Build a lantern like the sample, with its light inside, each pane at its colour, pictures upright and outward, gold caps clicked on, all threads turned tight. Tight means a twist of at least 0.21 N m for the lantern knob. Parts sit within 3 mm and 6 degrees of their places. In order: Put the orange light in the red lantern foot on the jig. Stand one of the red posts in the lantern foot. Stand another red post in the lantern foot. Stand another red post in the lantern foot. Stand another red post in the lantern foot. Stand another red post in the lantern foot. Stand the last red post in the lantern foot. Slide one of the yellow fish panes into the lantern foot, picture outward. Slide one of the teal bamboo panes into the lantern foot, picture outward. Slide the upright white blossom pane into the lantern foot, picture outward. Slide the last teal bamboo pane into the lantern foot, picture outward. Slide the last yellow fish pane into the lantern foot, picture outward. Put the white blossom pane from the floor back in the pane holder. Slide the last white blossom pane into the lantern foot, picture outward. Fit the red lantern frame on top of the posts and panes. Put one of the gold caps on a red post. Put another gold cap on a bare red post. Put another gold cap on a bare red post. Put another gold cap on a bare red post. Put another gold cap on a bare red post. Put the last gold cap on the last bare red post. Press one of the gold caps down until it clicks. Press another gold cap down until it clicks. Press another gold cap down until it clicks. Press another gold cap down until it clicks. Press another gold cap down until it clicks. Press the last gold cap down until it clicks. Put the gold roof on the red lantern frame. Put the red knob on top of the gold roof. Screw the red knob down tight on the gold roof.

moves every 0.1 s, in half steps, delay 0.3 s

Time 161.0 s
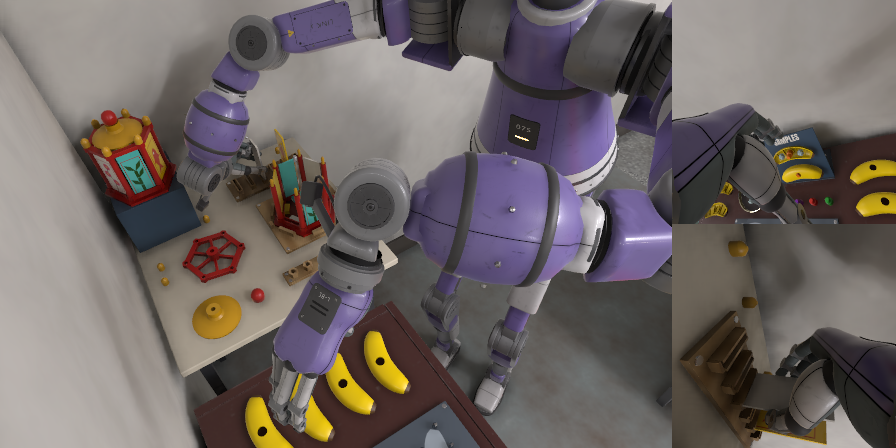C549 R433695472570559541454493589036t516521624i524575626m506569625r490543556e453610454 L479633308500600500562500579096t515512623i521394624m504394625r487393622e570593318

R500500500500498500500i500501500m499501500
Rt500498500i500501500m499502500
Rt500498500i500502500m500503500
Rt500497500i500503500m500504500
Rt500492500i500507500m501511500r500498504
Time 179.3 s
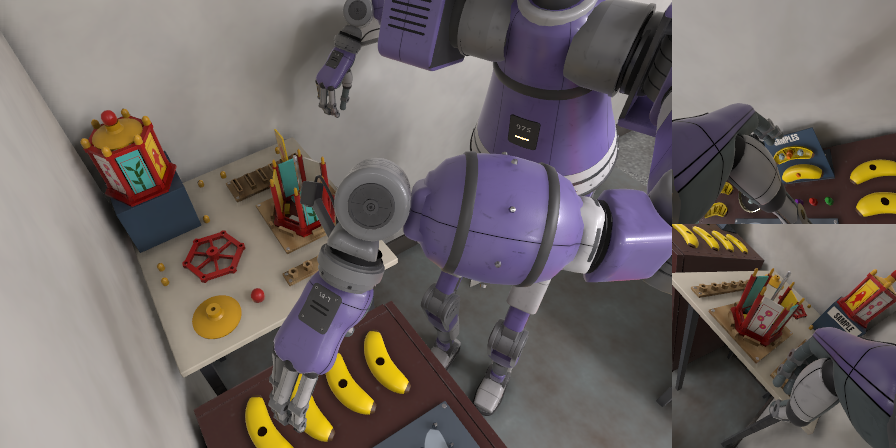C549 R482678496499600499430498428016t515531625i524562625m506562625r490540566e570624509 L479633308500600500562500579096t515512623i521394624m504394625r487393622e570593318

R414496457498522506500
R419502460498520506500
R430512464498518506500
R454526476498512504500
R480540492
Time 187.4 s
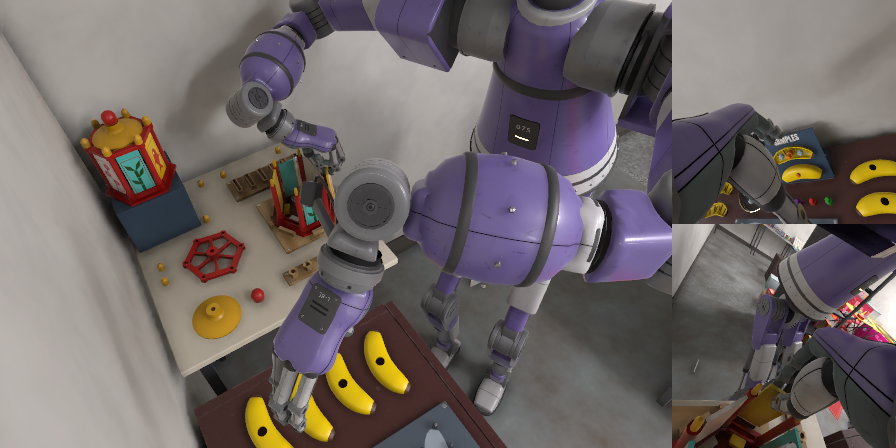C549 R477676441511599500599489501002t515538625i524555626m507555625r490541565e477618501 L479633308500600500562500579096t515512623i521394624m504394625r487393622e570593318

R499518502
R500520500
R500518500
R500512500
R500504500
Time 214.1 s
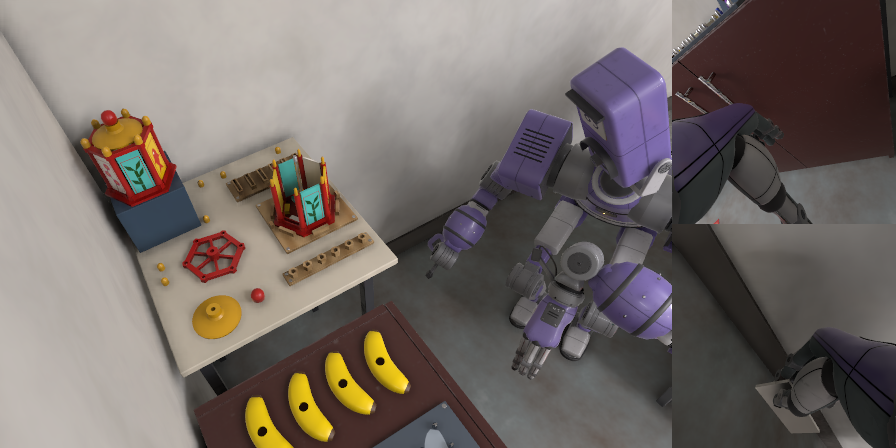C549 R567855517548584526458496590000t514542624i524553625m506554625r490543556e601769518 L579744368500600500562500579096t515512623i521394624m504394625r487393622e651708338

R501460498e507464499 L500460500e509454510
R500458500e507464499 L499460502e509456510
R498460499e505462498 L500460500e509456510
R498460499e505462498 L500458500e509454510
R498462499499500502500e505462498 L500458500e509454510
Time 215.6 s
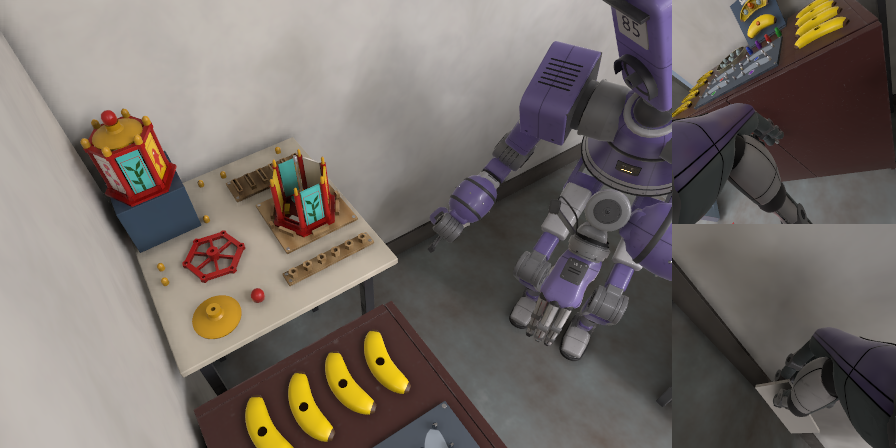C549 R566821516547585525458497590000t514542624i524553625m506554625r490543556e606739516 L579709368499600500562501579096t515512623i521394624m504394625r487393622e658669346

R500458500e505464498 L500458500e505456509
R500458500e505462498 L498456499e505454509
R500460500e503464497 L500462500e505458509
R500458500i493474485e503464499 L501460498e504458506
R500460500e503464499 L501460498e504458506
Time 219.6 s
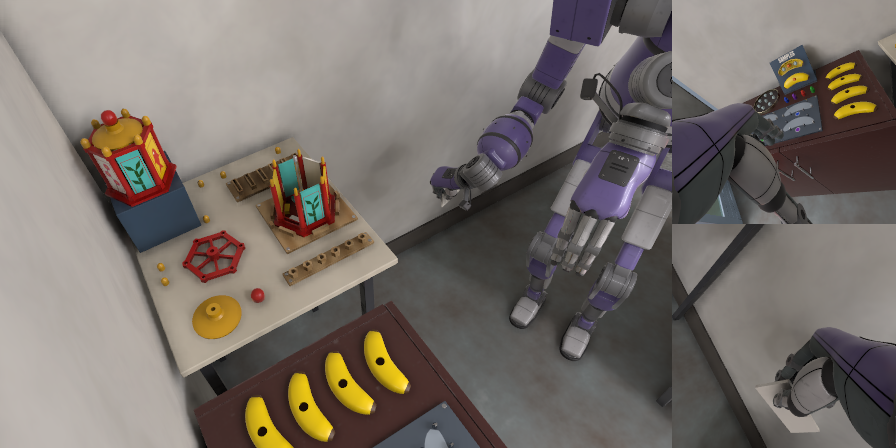C549 R554752487517595528420497560000t514542624i524553625m507554625r490543556e614688515 L571641358500600500562500579096t515512623i521394624m504394625r487393622e659605357

R471458434484466506500 L485468485499500502500
R472458438485466505500e468494510 L492482492
R471454440484466502500
R470452446485466500500
R469448450485466500500
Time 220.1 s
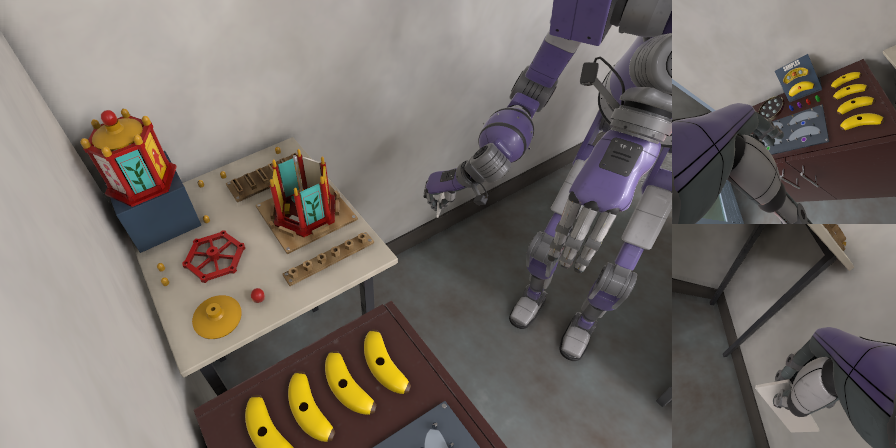C549 R546741468504598517405499532000t514542624i524553625m507554625r490543556e609688516 L567632354500600500562500579096t515512623i521394624m504394625r487393622e656600359

R470444462487466499500
R468434472488464497500
R468430484490464498500e446470531
R467422495493464497500e441462538
R468416508495466496500e444454541
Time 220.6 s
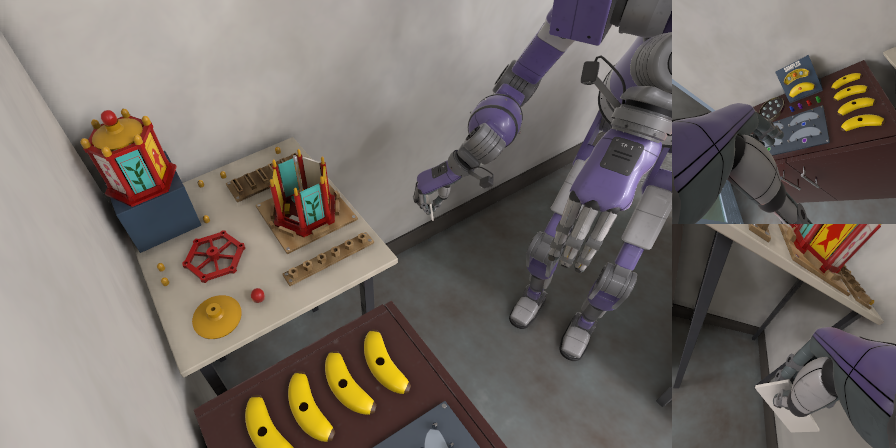C549 R537727455500600505400500500000t514542624i524553625m507554625r490543556e598685519 L567632354500600500562500579096t515512623i521394624m504394625r487393622e656600359

R468408519497464497500
R470408526500466496500
R472408532502466496500 L500500500
R475412535502468496500
R473410539501470498500
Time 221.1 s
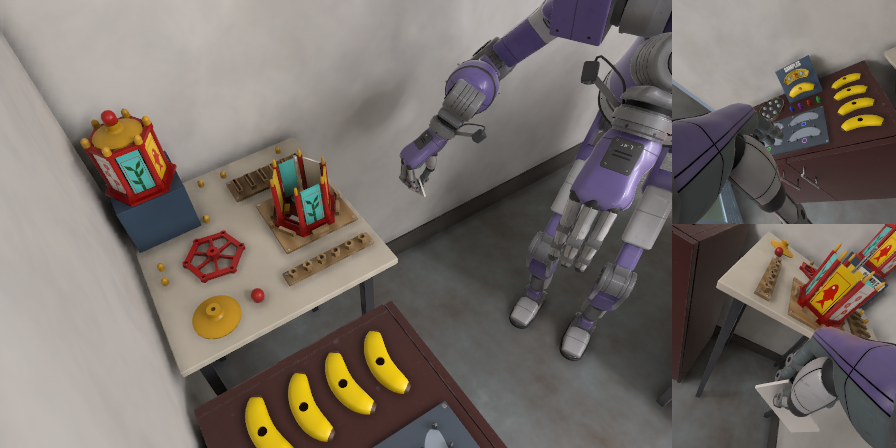C549 R529704456502600501406503467000t514542624i524553625m507554625r490543556e584674529 L567632354500600500562500579096t515512623i521394624m504394625r487393622e656600359

R474410541501470498500
R474412541503470497500
R475414539503472497500
R474412541503470497500e469452511
R476412542504470500500
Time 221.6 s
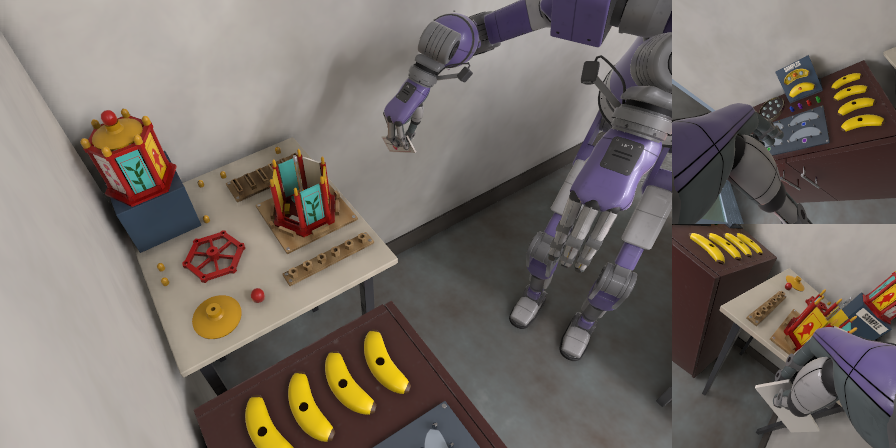C549 R522680467504600503419505441000t514542624i524553625m507554625r490543556e575660539 L567632354500600500562500579096t515512623i521394624m504394625r487393622e656600359

R477412540504472500500
R476416538503474499500
R476422536503474499500
R484440528503480499500
R490458520503486499500
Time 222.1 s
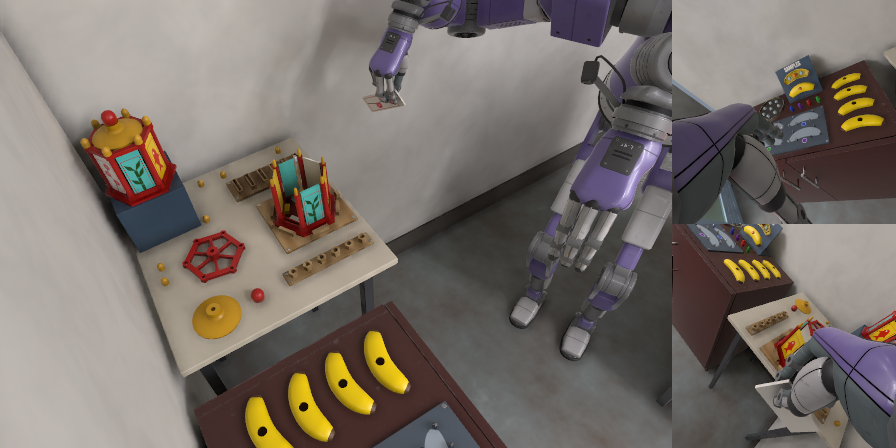C549 R515656478503600507438508422000t514542624i524553625m507554625r490543556e567648541 L567632354500600500562500579096t515512623i521394624m504394625r487393622e656600359

R494478510
R497494503502498501500
hold
hold
R500500500
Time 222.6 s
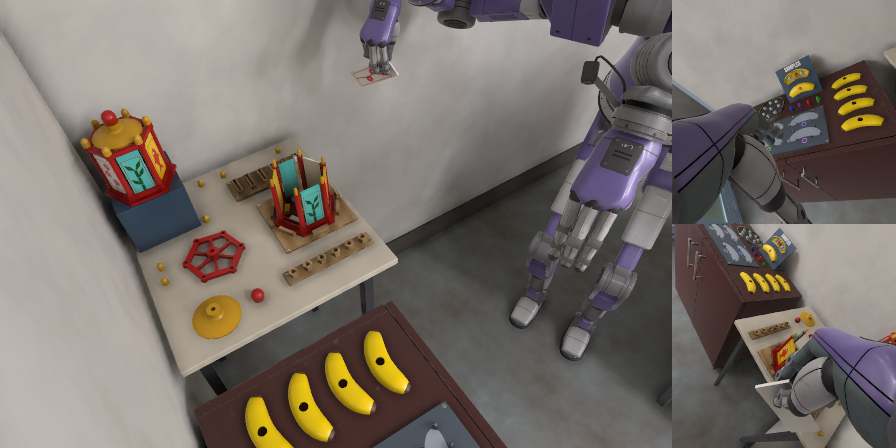C549 R512644483503600509450509414000t514542624i524553625m507554625r490543556e561640540 L567632354500600500562500579096t515512623i521394624m504394625r487393622e656600359

hold
B502499500
B509496500
B518493500
B527489500
L493504495 B536485500
B544481500
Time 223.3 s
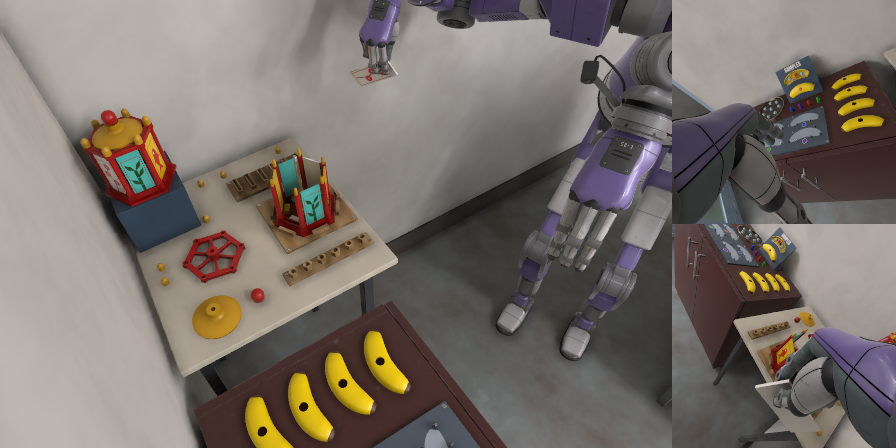C549 R511644483502600510450509414000t514542624i524553625m507554625r490543556e560640539 L566632354499600500562501579096t515512623i521394624m504394625r487393622e654600359

B550479500
B556477499
B560475499
B563473500
B563474500
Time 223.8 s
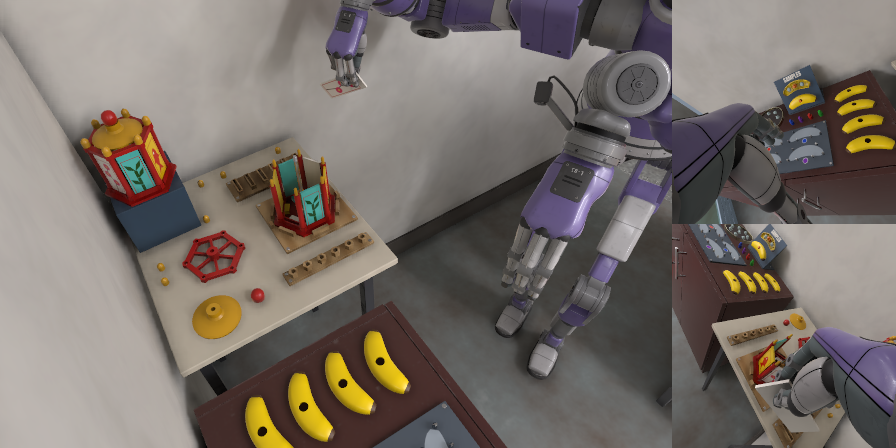C549 R491644472502600510450509414000t514542624i524553625m507554625r490543556e541640529 L547632343499600500562501579096t515512623i521394624m504394625r487393622e635600348

B562474500
Rt509543473m497477485 B560475500
B558475500
B553478499
B549480499
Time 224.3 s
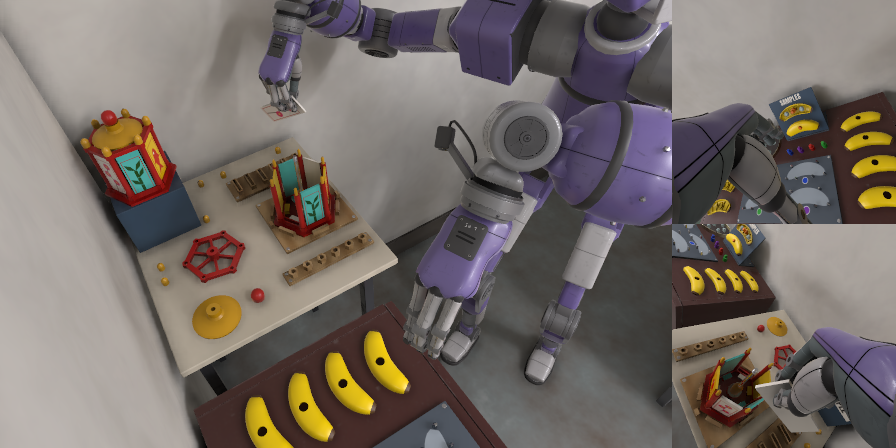C549 R459644455502599510450510414000t514542624i524553625m507554625r490543556e509640511 L514632325500600500562500579096t515512623i521394624m504394625r487393622e603600331

B542483500
B533486500
B523490500
B515494500
hold
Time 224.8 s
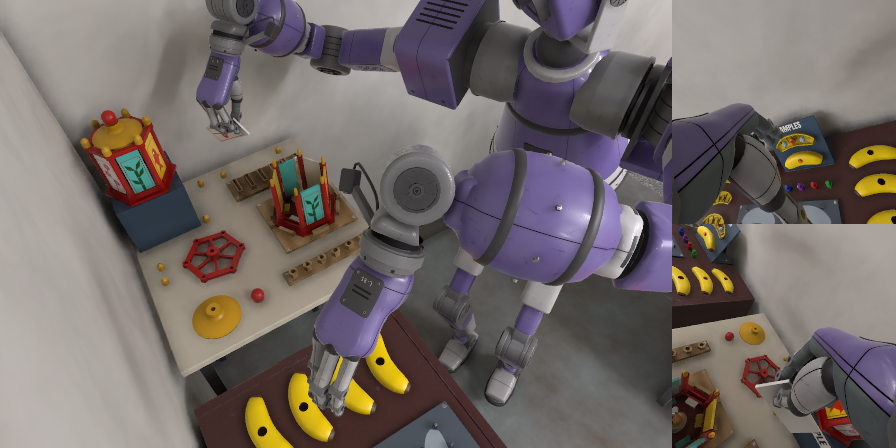C549 R433644440503599510450510414000t515541624i524553625m507554625r490543556e483640497 L488632310500600500562500578096t515512623i521394624m504394625r487393622e577600316

hold
hold
hold
hold
hold
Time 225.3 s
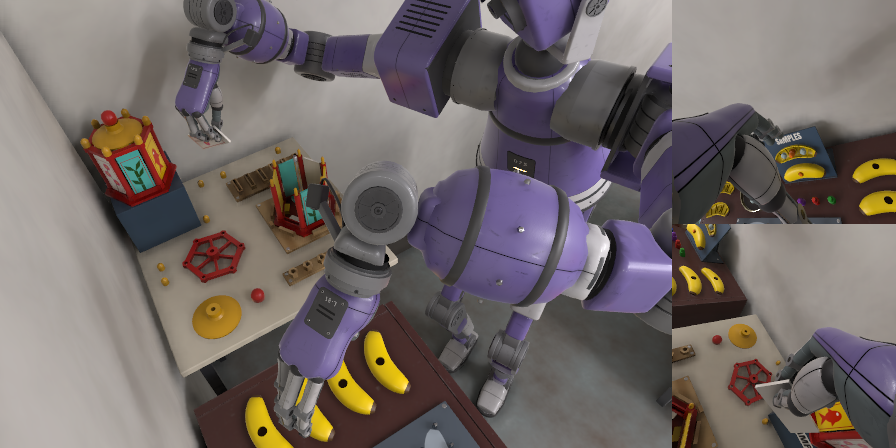C549 R426644436502599510450510414000t515541624i524553625m507554625r490543556e476640493 L481632307500600500562500578096t515512623i521394624m504394625r487393622e570600312

hold
hold
R500510500501488498500
R497520501501474498500
R496524500502466496500
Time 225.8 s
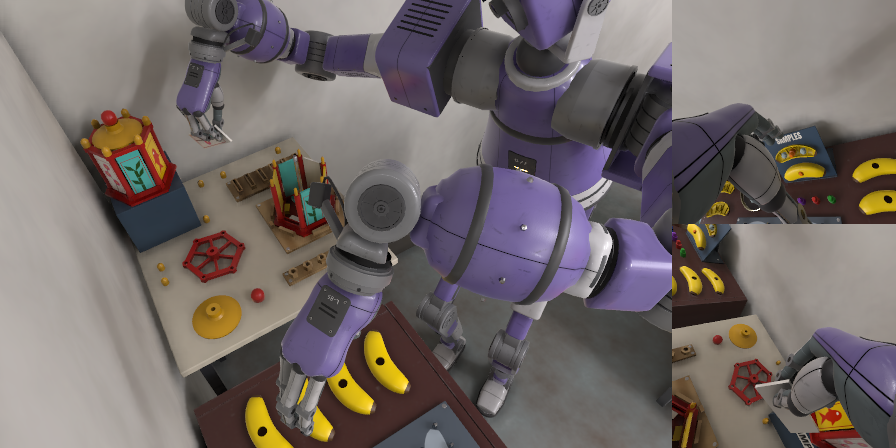C549 R426644437502600510450510414000t515541624i524553625m507554625r490543556e476640493 L481632307500600500562500578096t515512623i521394624m504394625r487393622e570600312

R497524501502464496500
R497524501502464496500
R497526501503464497500
R498526499503464497500
R498526499503466497500
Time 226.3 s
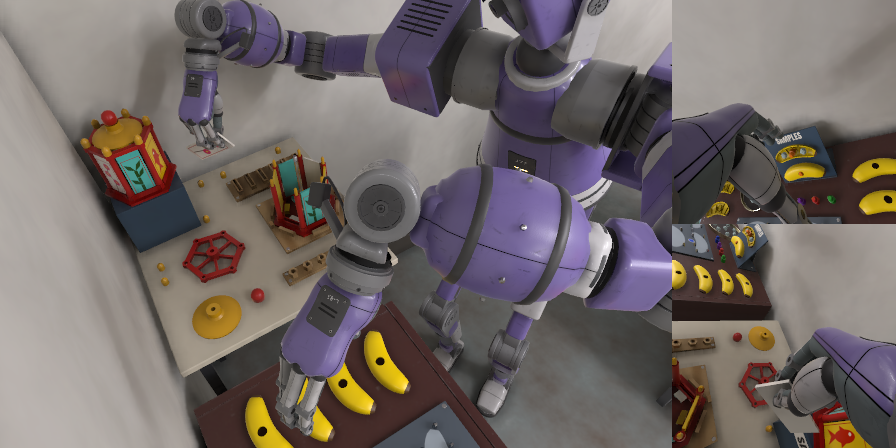C549 R426650437502599511474512404000t515541624i524553625m507554625r490543556e475640493 L481632307500600500562500578096t515512623i521394624m504394625r487393622e570600312

R497524501503466499500
R497524501503464499500
R497526501503464497500
R498526499503464497500
R498526499503464499500
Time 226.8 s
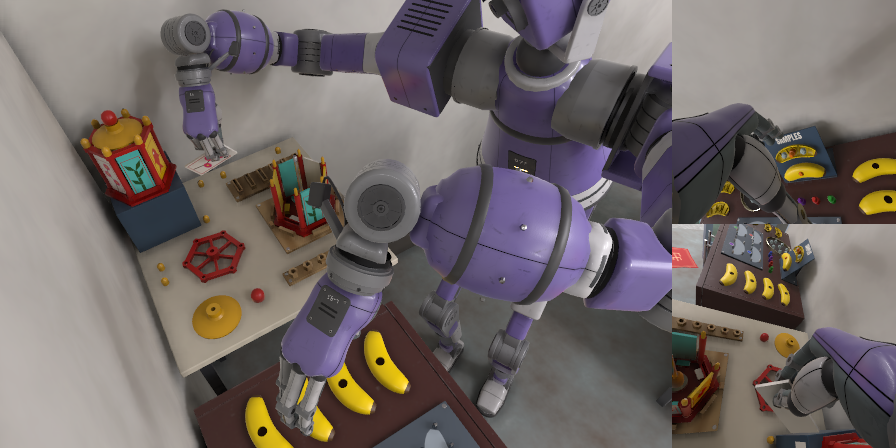C549 R425656437500599515507515401000t515541624i524553625m507554625r490543556e473638492 L481632307500600500562500578096t515512623i521394624m504394625r487393622e570600312

R497524501504466500500
R497524501504464500500
R497524501504464500500
R497526501504464500500
R498526499503466499500
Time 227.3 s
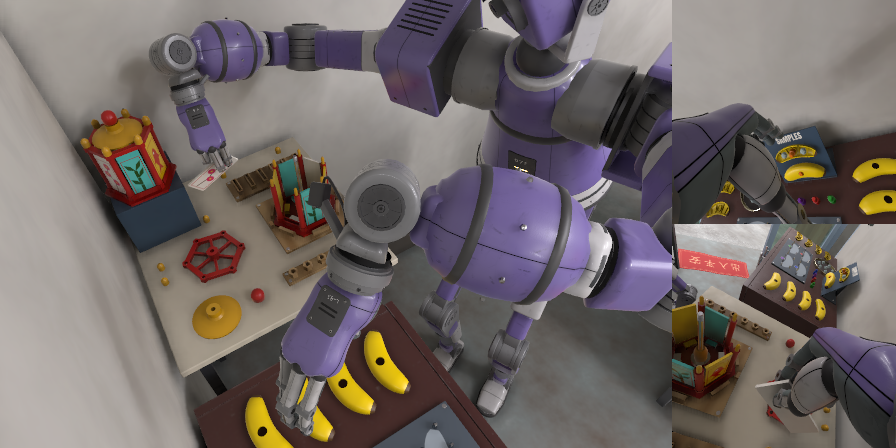C549 R424663437496598518539518410000t515541624i524553625m507554625r490543556e470633490 L481632307500600500562500578096t515512623i521394624m504394625r487393622e570600312

R500524500503466499500
R499524502504464502500
R497526501504464502500
R497526501504464502500
R497524501504464502500
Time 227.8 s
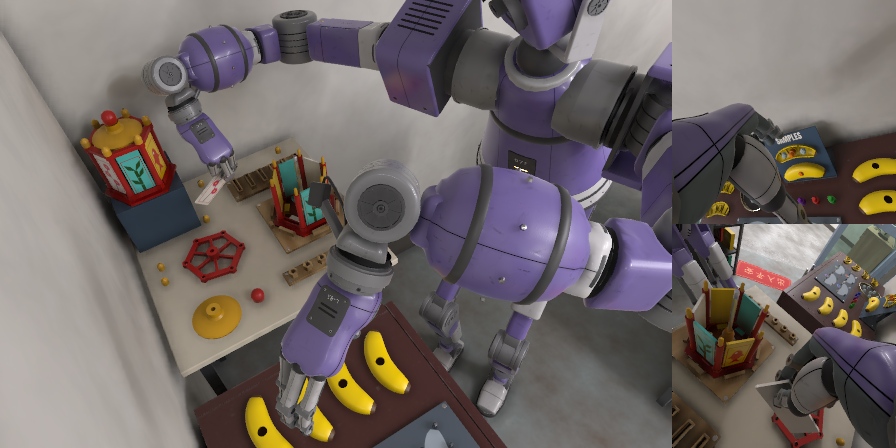C549 R424670438491598519567520428000t515541624i524553625m507554625r490543556e466625487 L481632307500600500562500578096t515512623i521394624m504394625r487393622e570600312

R499524502504464502500
R499524502504464500500e484452476
R499524502507464499500e483458469
R495518507510466498500e483460463
R495510513513470495500
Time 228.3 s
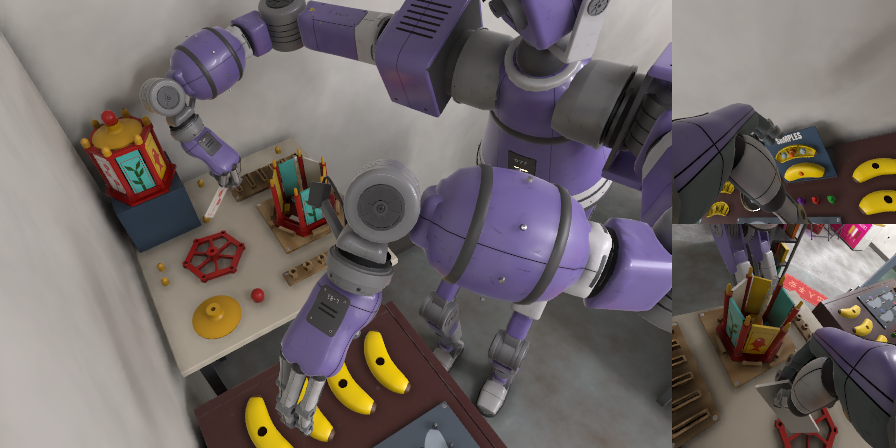C549 R423677438483597518586523455000t515541624i524553625m507554625r490543556e463614483 L481632307500600500562500578096t515512623i521394624m504394625r487393622e570600312

R495504517519474491500
R496498520524478488500
R495494522527480487500
R496494524529480488500
R496494524530480491500
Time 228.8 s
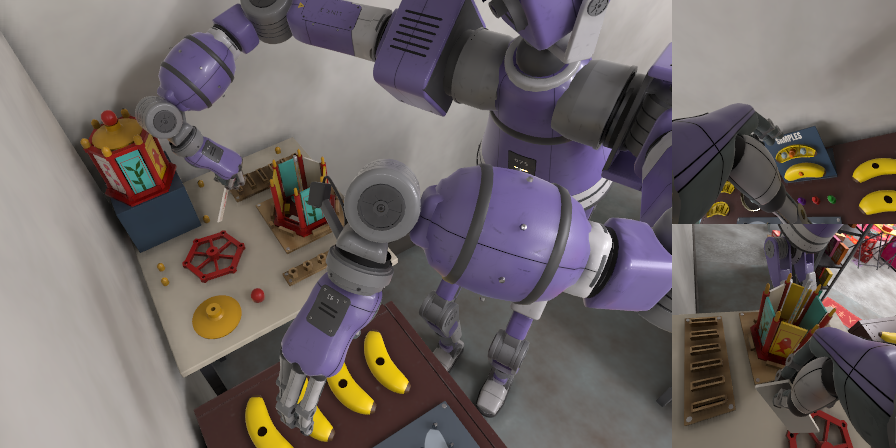C549 R422680442483595526597521485000t515541624i524553625m507554625r490543556e458603472 L481632307500600500562500578096t515512623i521394624m504394625r487393622e570600312

R496494524529482493500
R496494524531482493500
R496494526531482493500
R496494524530482495500
R497494527531482498500
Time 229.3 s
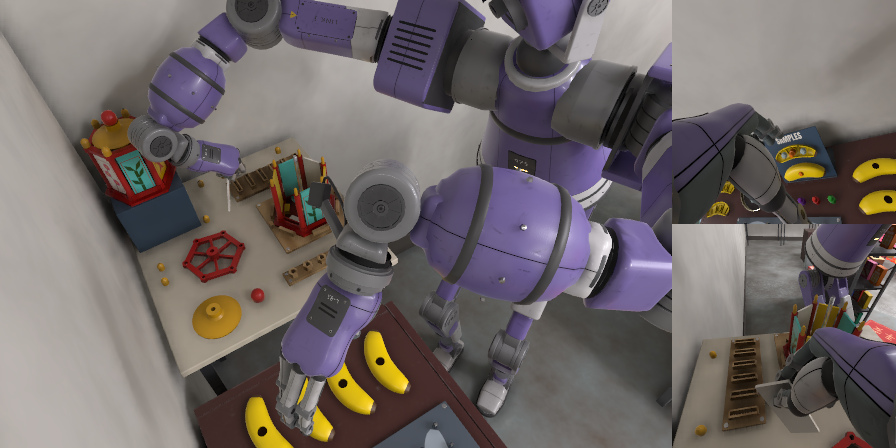C549 R421679449485587547599513507000t515541624i524553625m507554625r490543556e454600459 L481632307500600500562500578096t515512623i521394624m504394625r487393622e570600312

R498496525532482500500
R497498527532482500500
R498500525532484502500
R498506525531484504500
R500520522524486506500
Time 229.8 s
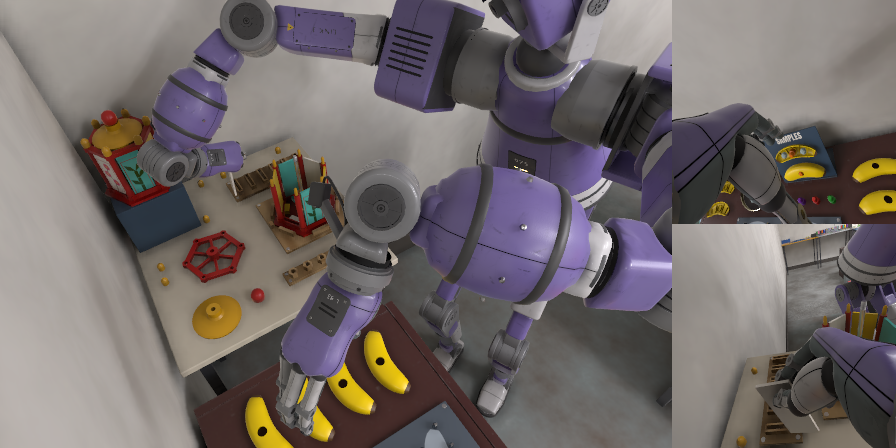C549 R420677457478570568596505527000t515541624i524553625m507554625r490543556e452600449 L481632307500600500562500578096t515512623i521394624m504394625r487393622e570600312

R500530515516492504500
R499522508508496501500
hold
hold
hold
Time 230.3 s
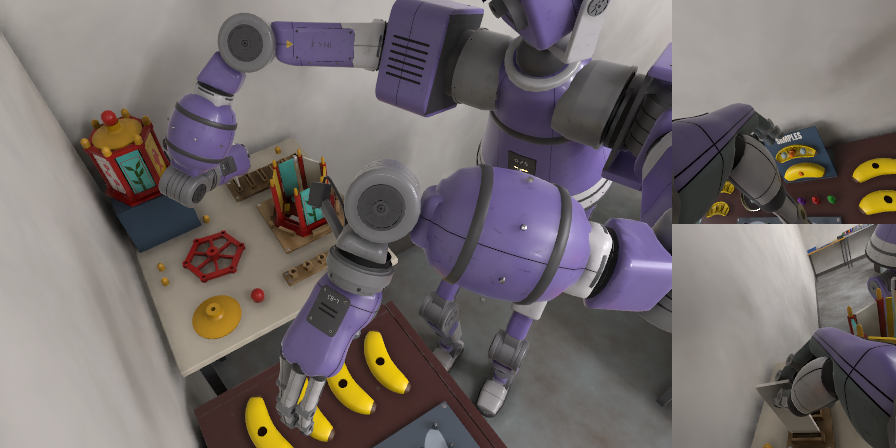C549 R419680463468553578593501538000t515541624i524553625m507554625r490543556e451603442 L481632307500600500562500578096t515512623i521394624m504394625r487393622e570600312

R503504499498502499500
R503508499
R502510501
R500510500
R500510500
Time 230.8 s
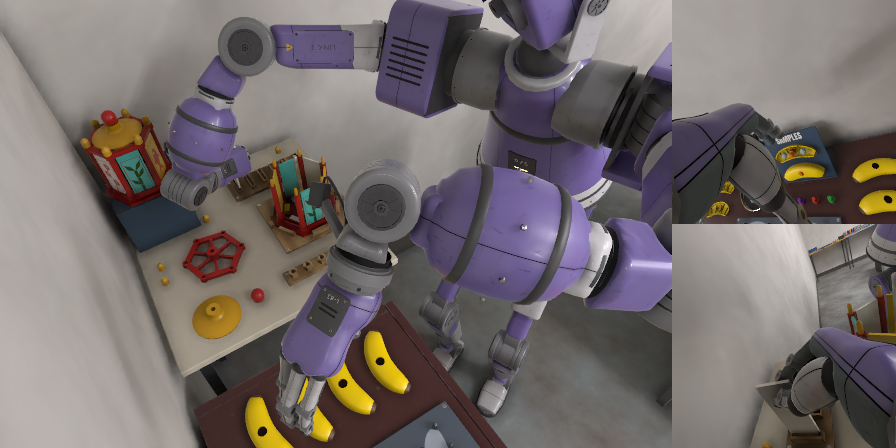C549 R419681463468554578593501538000t515541624i524553625m507554625r490543556e451604442 L481632307500600500562500578096t515512623i521394624m504394625r487393622e570600312

R500510500
R500510500
R500512500
R500510500
R500510500
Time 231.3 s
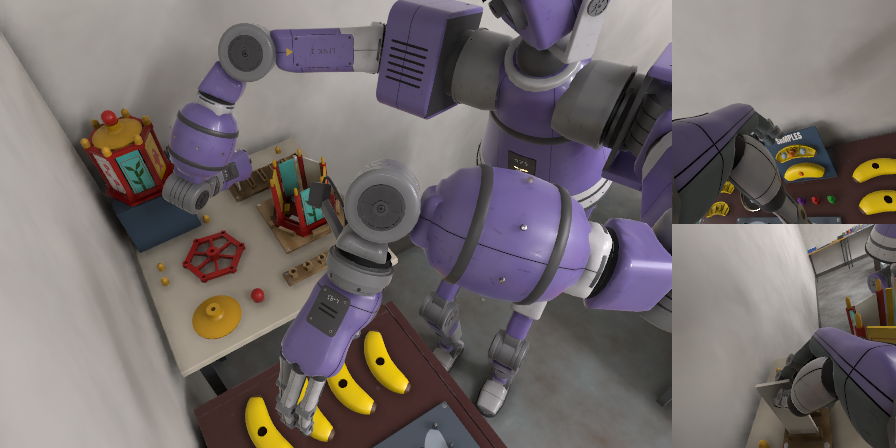C549 R419684463468554578593501538000t515541624i524553625m507554625r490543556e451606441 L481632307500600500562500578096t515512623i521394624m504394625r487393622e570600312

hold
hold
hold
R500502500498498499500t503524490i497486494m499488493
Rt500499500i500499500m500499500
R502502501500498500500i500501500m500501500
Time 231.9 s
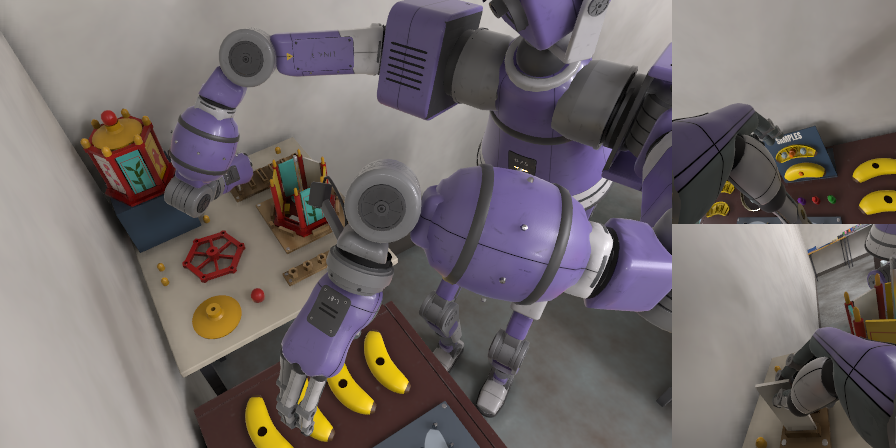C549 R419686463468554578593501538000t515541624i524553625m507554625r490543556e451608440 L481632307500600500562500578096t515512623i521394624m504394625r487393622e570600312

Rt500499500i499502500m499502500
Rt500499499i499502499m499502499
R499500502498500499500t500498499i499502499m500502499
R498496499490500492500t500491499i500509500m500508500r500499504
R498490499480498485500t500491500r500498506
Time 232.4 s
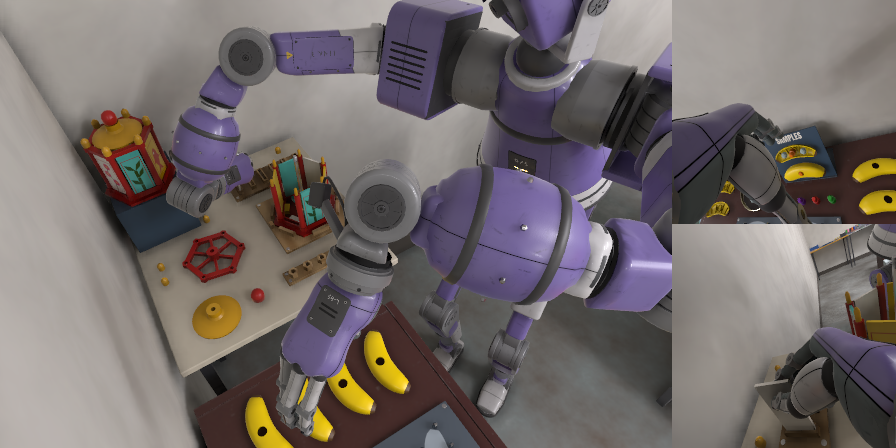C549 R419686462467554577592501539003t515538625i524555626m507556625r490543556e451608440 L481632307500600500562500578096t515512623i521394624m504394625r487393622e570600312

R500488500475496481500t500494501i500505501m500505501r500498508
R499488502475494481500i500501500
R497488501475494481500r500500504
R500490500476494484500r500500502
R500494500485496489500
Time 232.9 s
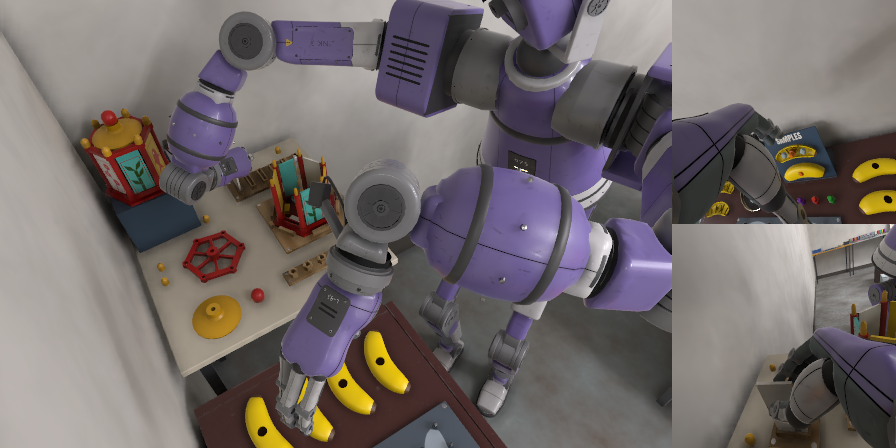C549 R419685462472568568591497541019t515530624i524564626m507564625r490541563e451605446 L481632307500600500562500578096t515512623i521394624m504394625r487393622e570600312

hold
hold
Rt500504500i500497500m500497500
Rt500507500i500495500m500494500
Ri500495500
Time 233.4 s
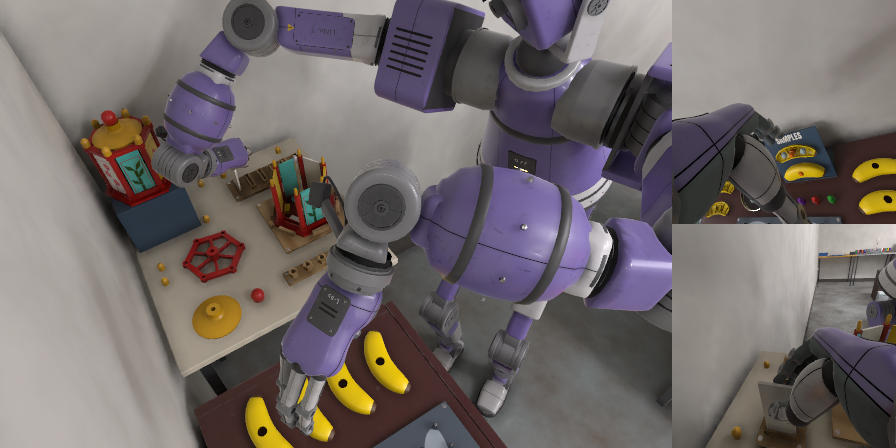C549 R419683462477579557589494545019t515530625i524563625m507564625r490540566e452602454 L481632307500600500562500578096t515512623i521394624m504394625r487393622e570600312

Rt500506500i500495500m500494500
Rt500506500i500495500m500494500
Rt500506500i500495500m500494500
Ri500494500m499494500
Rt501512496i499495498m499495497
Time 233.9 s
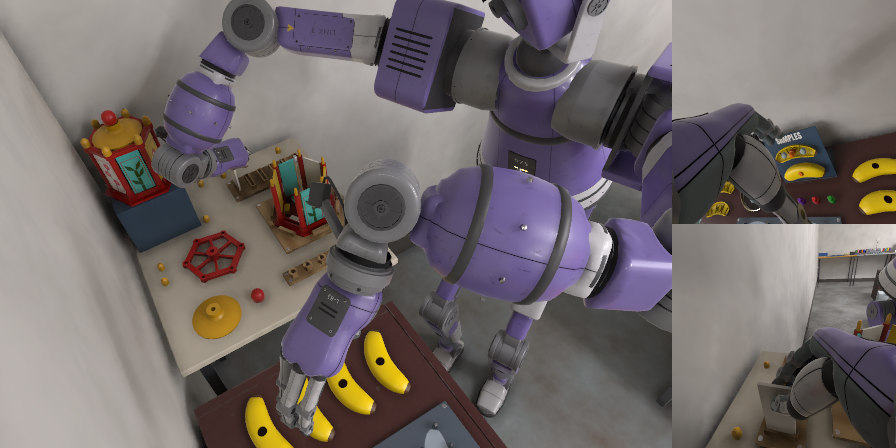C549 R419683462477579557589494545005t515537625i524557626m507557626r490540566e452602453 L481632307500600500562500578096t515512623i521394624m504394625r487393622e570600312

R500498500t503530486i497487494m498487492r500500498
R499496502t506545472i495480489m498480486r500500497
R499492502t507547468i494477487m498477484
R500486500i494476487m499476484r500500497e501490498
R501480498t508545469r500500497
